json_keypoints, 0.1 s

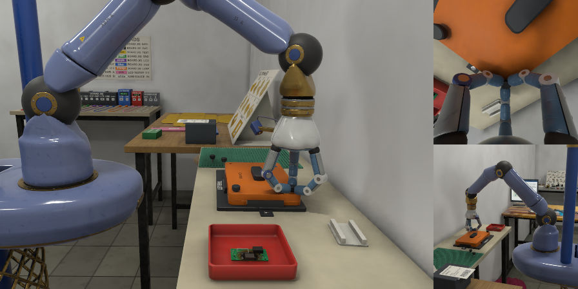R 551 -108 829, 1 0 -100, 97 26 1, 10, tips 0 -13 131, 12 6 131, -12 6 131. Base. Camera 398 -673 1047, 1 98 -22, 100 -1 1
{"arm": {"points": [549.2, -107.7, 949.1, 536.3, -111.6, 828.9, 565.2, -103.8, 829.3], "thumb": [0.0, -12.6, 130.9], "index": [12.0, 5.6, 131.0], "middle": [-11.7, 5.7, 131.1]}, "base": [0.0, 0.0, 0.000]}

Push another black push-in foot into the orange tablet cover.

{"arm": {"points": [549.3, -107.7, 951.3, 537.0, -111.4, 831.2, 564.7, -104.0, 831.5], "thumb": [0.0, -13.2, 129.9], "index": [12.6, 5.7, 130.0], "middle": [-11.2, 5.8, 130.6]}}
